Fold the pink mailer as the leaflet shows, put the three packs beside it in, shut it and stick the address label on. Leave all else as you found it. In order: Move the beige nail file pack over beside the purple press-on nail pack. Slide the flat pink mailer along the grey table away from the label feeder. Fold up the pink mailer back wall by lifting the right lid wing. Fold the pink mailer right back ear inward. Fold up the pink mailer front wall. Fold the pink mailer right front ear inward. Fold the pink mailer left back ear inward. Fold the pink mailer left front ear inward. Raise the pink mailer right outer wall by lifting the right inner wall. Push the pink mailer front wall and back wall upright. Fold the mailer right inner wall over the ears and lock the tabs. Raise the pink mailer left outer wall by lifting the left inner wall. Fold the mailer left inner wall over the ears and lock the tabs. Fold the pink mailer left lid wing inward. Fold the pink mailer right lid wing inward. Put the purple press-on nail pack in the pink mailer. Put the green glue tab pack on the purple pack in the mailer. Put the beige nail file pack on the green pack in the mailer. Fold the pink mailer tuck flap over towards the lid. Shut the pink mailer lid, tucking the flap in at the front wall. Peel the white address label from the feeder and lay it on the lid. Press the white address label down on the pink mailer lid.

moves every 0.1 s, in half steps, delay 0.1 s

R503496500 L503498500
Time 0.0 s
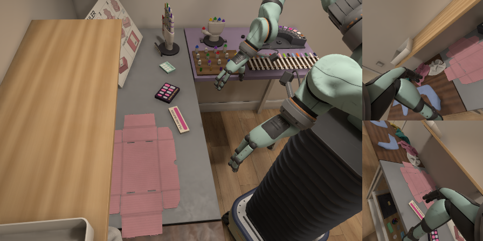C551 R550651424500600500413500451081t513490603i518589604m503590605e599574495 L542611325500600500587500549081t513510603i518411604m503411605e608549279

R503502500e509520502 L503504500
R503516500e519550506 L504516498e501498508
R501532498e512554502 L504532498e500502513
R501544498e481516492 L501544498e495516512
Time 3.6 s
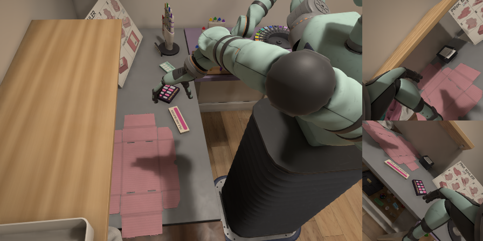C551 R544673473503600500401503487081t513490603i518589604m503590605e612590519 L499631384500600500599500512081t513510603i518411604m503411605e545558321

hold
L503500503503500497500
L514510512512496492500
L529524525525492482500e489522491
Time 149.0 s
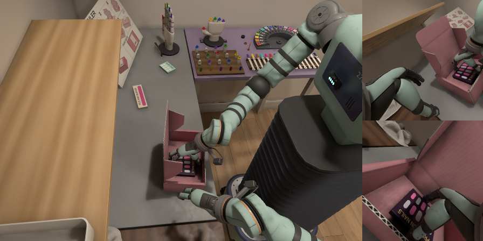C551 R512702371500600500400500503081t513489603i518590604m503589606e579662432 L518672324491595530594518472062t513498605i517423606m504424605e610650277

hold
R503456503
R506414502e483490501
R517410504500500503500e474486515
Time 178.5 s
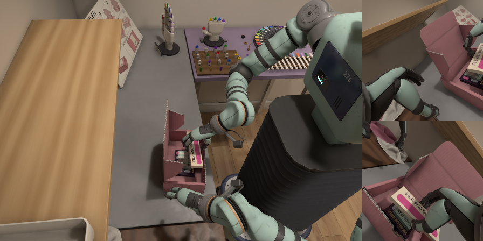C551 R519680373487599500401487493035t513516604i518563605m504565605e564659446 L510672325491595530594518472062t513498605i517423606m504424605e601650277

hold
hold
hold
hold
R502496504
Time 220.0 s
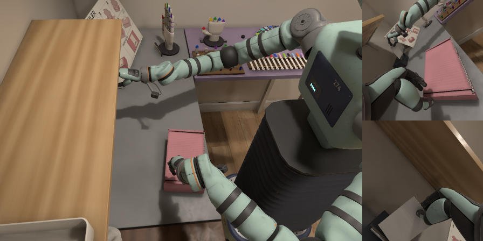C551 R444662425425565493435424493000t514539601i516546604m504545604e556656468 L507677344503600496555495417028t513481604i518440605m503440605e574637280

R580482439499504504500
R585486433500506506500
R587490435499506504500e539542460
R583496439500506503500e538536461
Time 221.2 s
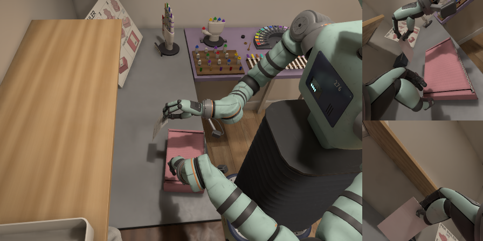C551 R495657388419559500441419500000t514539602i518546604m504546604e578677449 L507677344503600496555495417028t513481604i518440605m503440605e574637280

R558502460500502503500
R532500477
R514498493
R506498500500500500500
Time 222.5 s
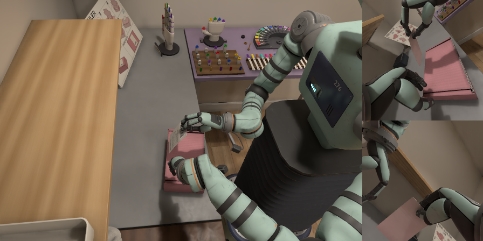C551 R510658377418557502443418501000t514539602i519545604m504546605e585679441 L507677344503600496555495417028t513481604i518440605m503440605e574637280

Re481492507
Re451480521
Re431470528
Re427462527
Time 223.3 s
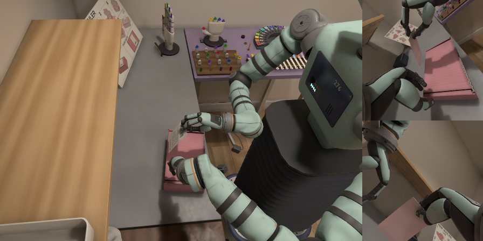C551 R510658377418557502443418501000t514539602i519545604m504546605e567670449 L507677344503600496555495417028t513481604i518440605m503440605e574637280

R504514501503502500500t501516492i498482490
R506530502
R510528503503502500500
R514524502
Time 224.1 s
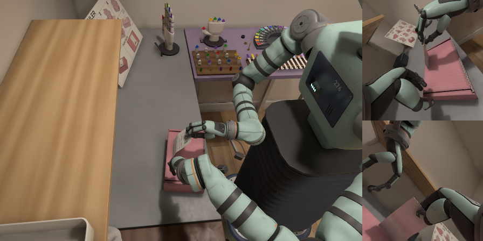C551 R514667377418557504443418500000t513539602i517546604m504546605e571673449 L507677344503600496555495417028t513481604i518440605m503440605e574637280

R527532502
R521536502 L501498508
R517536501 L499504544
R512536502i500481489e507504501 L496510583500498500500
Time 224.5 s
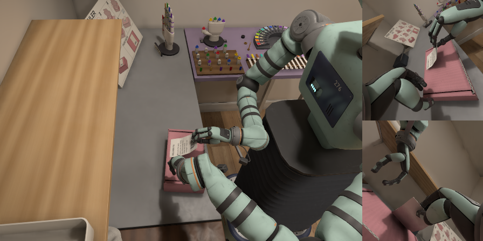C551 R520676377418557505443418500000t513539602i517546604m504546605e576676450 L507677346503600496555495417028t513481604i518440605m503440605e573638281

R507528501 L497514602
R503520503 L502518603
R503510503 L503522581
L500522555
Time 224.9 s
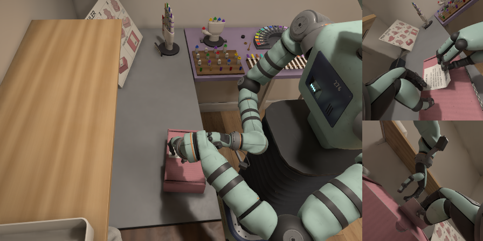C551 R521683377418557505443418500000t513539602i517545604m504546605e578677450 L507682367503600496556495417028t513481604i518440605m503440605e566641293

L500520531
L500520516
L500518506
L502514501
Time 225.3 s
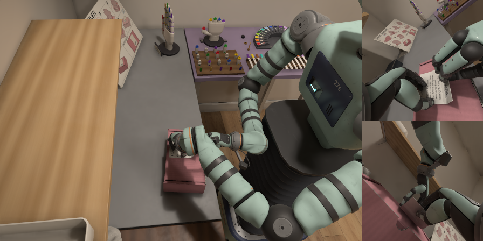C551 R521683377418557505442418500000t513539602i517545604m504546605e578677450 L506686373503600496556495417028t513481604i518441605m503441604e564644300

Lm501500501
hold
Lt500499500
Li500498501
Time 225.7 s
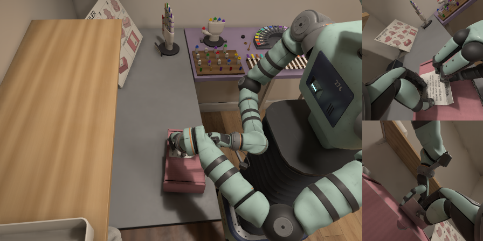C551 R521683377418557505443418500000t513538602i517545604m504546605e578677450 L506686374503600496556495417028t513482604i518442605m503441604e564645300

Rt501512495i500485493m500494497
Rt500504498i500495498m500498499 Li500497501m500498501
Rt500499500i500501500m500501500 Lm500498502
Rt500499500i501501500 Li501496501
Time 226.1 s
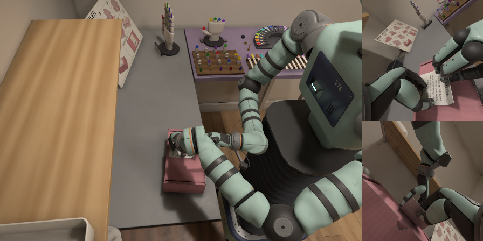C551 R521683377418557505442418500000t513538602i516546604m503546605e578677450 L506686374502600496556496417028t513482604i518442605m504441605e564645300

R502498501t500498500i500502500m500502500 Lt500498500m500497502
R503498500m500502500
hold
Li500495501
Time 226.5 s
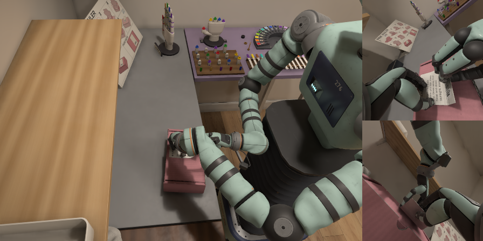C551 R522683377418557505443418500000t513535602i516548604m503548605e578677450 L506686374502600497556496417026t513481604i518442605m504442605e564645300

Rt500498500m500502500 Lt499499500m499496502
Rt500497500i500502500m500503500 Li500494502
R503496503i500501500m500502500
R507490501496498492500t500491501i501506500m500506500 Lm500495503
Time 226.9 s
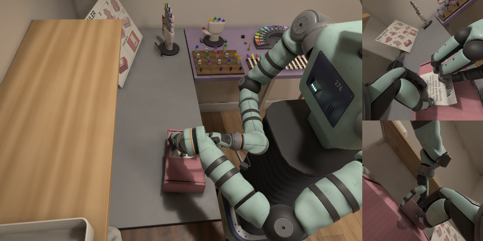C551 R522682377418557505443418500004t513533602i516549604m503551605e578677450 L506686374502600497556496417026t512480604i517442605m503441605e564645300

R513484500494496482500t500491501i501504500m500503500 L501514498t500501500i501493501
R526484501497496476500t500487501i501508501m500506500 Lt501501500
R538488501499498470500t500489500 Li501493501
R533488499498500465500t500490500e524510484 Lm499493502
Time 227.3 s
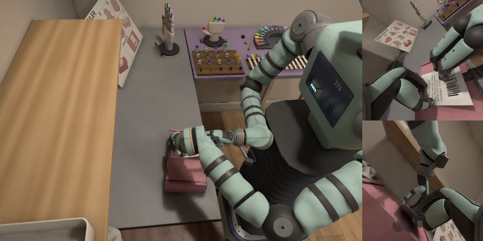C551 R525681377427569501431427501020t513523604i517555605m503556605e580678451 L506686374502600497556496417024t512480604i518443605m504444605e564645300

R515482497498500465500t499490500i500503500m500502500 Li500490501m499491502
R501478498500500466500t499490500m500502500 Lm499491502
R492476501500500472500t499497500 Li499490501m499492502
R486484501500500482500t500504500
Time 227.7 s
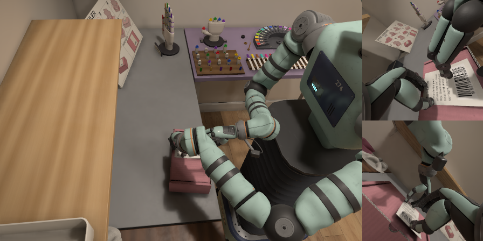C551 R528679377445583501417445501032t513514604i517559605m503558605e584679446 L506686374502600497556497417027t513481604i519441605m503441605e564645300

R490492502501500490500 Lm499493502
R496496502t500505500 Lm500493502
hold
Li499491501
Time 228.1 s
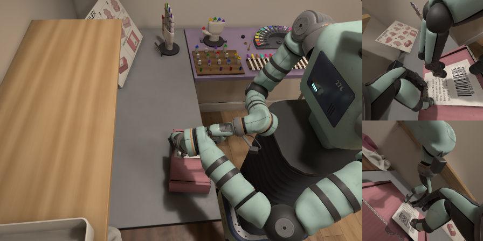C551 R527677377453588501412453501028t513518604i517559605m503559605e584679443 L506686374502600497556497417027t513481604i518441605m503441605e564645300

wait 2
R499498502498500499500
R499500502499502492500 L498508499t500503500i498489501m500490502
R499500502498502480500 L498498499i498488501
R499502502499502473500 L493476489t500505500i498487501m500488502
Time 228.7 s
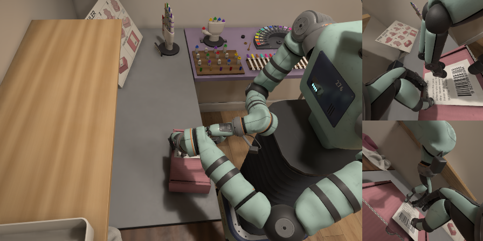C551 R527677377455589501411455502027t513519604i517559605m503559605e585679442 L506686373502600497556496417029t513481604i518439605m503439605e564645300

R499504502499502470500e506498465 L486446473i499491500m500493501
R496506499500502469500e490492471 L488436458i501503499m500502499
R487510500499500467500e481486476 L496452455i502508499m500506498
R483516501499500470500e476486485 L500468453501496498500t500498500i501497500m500504498
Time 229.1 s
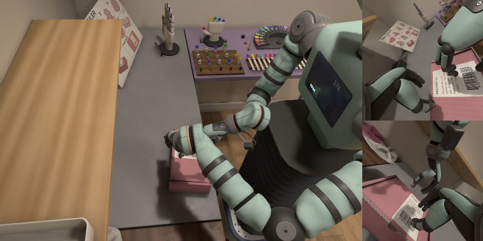C551 R526679377474596501404474503027t513519604i517559605m503559605e586679435 L504679369503600496556495417045t513485604i516427606m503429607e563639296

R482520503499500473500e472486492 L500478453501494498500t500502500i501502500m500501499
R485522503500500479500e473490501 L499482455504492498500
R490520502499500489500e479492509 L500482453505488497500t500503500
R496518502500500494500e487496512 L502484452507484498500t500504500i500500499m500498500
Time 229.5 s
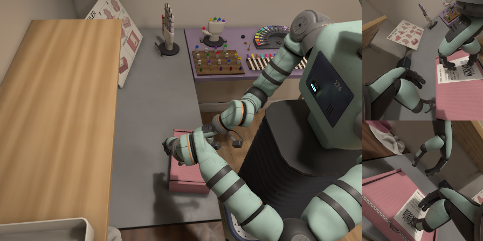C551 R523684377497600500400497503027t513519604i517559605m503559605e581676433 L503672357504600498559496420041t513486604i518432606m503433605e566636288

R500516503e491498511 L503486450507482498500i500499500
R503510503499500504500e494502516 L503488450510480498500
R506508502501500514500 L501490449511478496500
R504508501501500514500m500500501 L503492447513476498500
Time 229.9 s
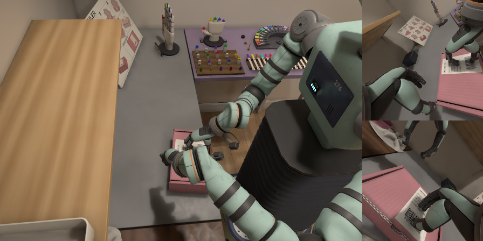C551 R522687377498600500400498503027t513519604i517559605m503560605e579676435 L503669346505600505570500428045t513489604i518432605m503432605e572635280

Rt500503500i500499500m500499500 L504494446514472499500
R500508503500500503500t501509499i500495499m500497499 L504494446514472499500t500501500i500499500m500499500
Rt501514497i500491498m500495498 L504496449513472500500
Rt500498501i500502500m500501500 L504498461510478501500
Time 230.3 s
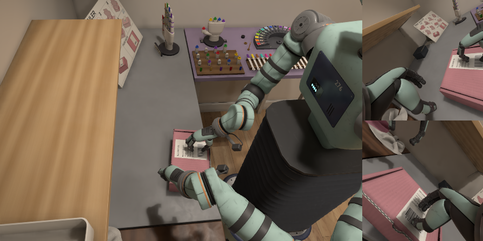C551 R523687376492600500400492503025t513521604i517558605m503559605e579676437 L504668334504599517583506444046t513490604i518432605m503431605e581635273

Ri500505501 L501498480506488500500
Rt500491502 L498498493503494500500
Rt500490502
Rt499490502 L502498501
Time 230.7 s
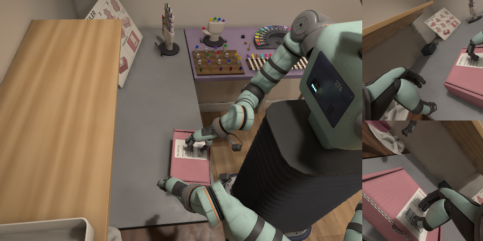C551 R522687376492600500400492503022t513525603i517559605m503559605e579676437 L504668328502597523589509455047t512490604i518431605m503431605e585635269

Rt499489502
Rt499488502
R503502503t499485502i500502500m500502500
R503492503t499484502
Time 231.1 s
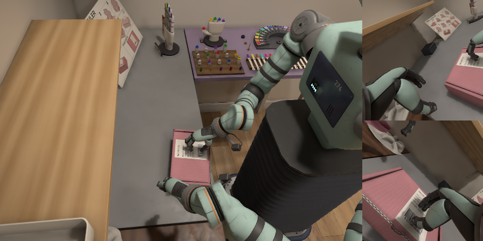C551 R522687377492600500400492504024t513523604i517560605m503559605e579676437 L504668328502597523589509455047t512490604i518431605m503431605e586635269

R500470513t499482501i500504500m500505500
R491438532t499492499
R487432547t500503499e491494498
R486452551500498500500t500507499
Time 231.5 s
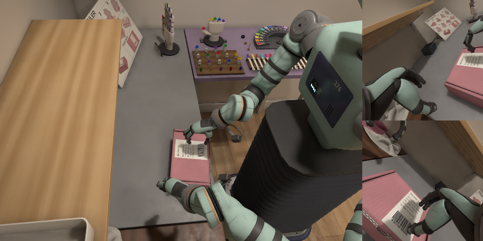C551 R521678381492600500400492503045t512506605i517564605m503564605e579676435 L504668328502597523589509455047t512490604i518431605m503431605e586635269

R482470553499496502500t501504500i500503500m500503500
R482478553497494500500e485498542
R483480551494488500500e475492560
R482482553494486500500e473488572
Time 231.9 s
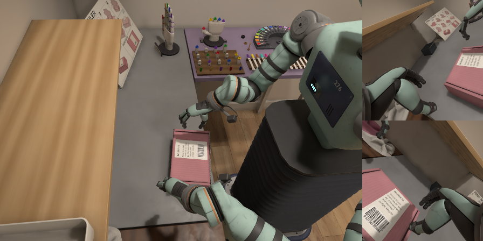C551 R517672392492600498400491499042t513511605i517566605m503567605e577676441 L504668328502597523589509455047t512490604i518431605m503431605e586635269

R480486554493482499500t500498500i500503500m500502500e481486573
R482486553490478499500e489486575
R483488554488476498500e495484577
R482492555487474497500
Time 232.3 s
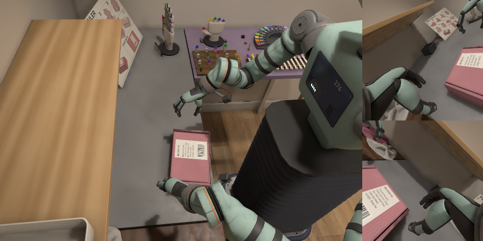C551 R512669403493599490402491484046t513510605i517569605m503569605e573673457 L504668328502597523589509455047t512490604i518431605m503431605e586635269

R480492554487472497500t500499500m500501500
R480494551487472497500
R485496540490476497500
R492496522494486498500
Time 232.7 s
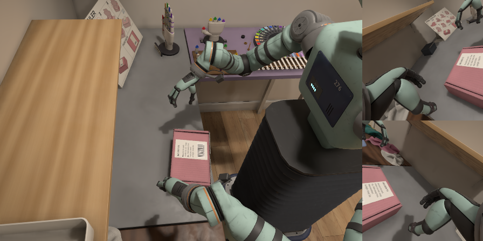C551 R508668413498598480406492467047t513509605i517569605m503569605e574669473 L504668328502597522589509455047t512490604i518431605m503431605e586635269

R498498509
hold
R503498500500500500500
hold
